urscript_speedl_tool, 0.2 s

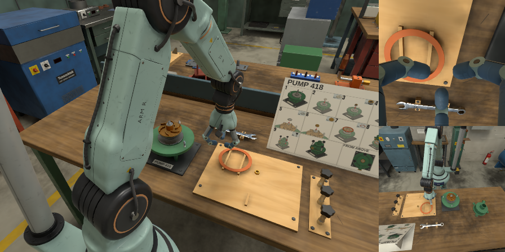R 103 547 602, -1 100 1, -70 -1 72, 32, tips 0 -24 132, 21 11 132, -21 12 132. Base. Camera 653, -1 61 79, 100 2 0

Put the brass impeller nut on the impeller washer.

speedl(in_tool([-0.108, -0.236, 0.107, 0.00, 0.01, -0.22]), a=5)
rq_move(199)
set_thumb([0.000, 0.000, 0.000])
set_index([0.000, 0.000, 0.000])
set_middle([0.000, 0.000, 0.000])
set_base([0.000, 0.000, 0.00])
